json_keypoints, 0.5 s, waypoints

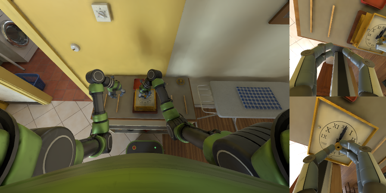R 503 -2 164, 0 -1 -100, 46 -89 1, 10, tips 0 -15 144, 12 13 146, -12 11 146. L 458 189 263, 0 0 -100, 15 -99 0, 23, tips 0 21 145, 12 -20 147, -12 -20 147. Base. Head 0 63. Camera 97 1 953, 45 0 -89, 0 -100 0
{"right": {"points": [502.5, -0.6, 283.9, 496.1, 11.5, 163.8, 509.8, -14.8, 164.1], "thumb": [0.0, -14.6, 144.2], "index": [11.5, 12.8, 145.9], "middle": [-11.5, 11.5, 145.8]}, "left": {"points": [458.0, 189.1, 382.9, 461.0, 167.8, 262.8, 454.5, 210.8, 262.9], "thumb": [0.0, 21.0, 145.3], "index": [11.5, -19.6, 146.6], "middle": [-11.5, -19.6, 146.6]}, "base": [0.0, 0.0, 0.000], "head": [0.001, 1.099]}

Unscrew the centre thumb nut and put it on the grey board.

{"right": {"points": [505.0, -0.8, 284.3, 503.3, 17.7, 164.3, 505.5, -19.2, 164.3], "thumb": [0.0, -18.4, 144.4], "index": [11.5, 16.6, 146.2], "middle": [-11.5, 13.8, 146.1]}, "left": {"points": [458.3, 189.3, 382.8, 461.2, 167.8, 262.7, 454.7, 211.0, 262.8], "thumb": [0.0, 21.2, 145.4], "index": [11.5, -19.7, 146.7], "middle": [-11.5, -19.7, 146.7]}, "base": [0.1, 0.1, 0.000]}
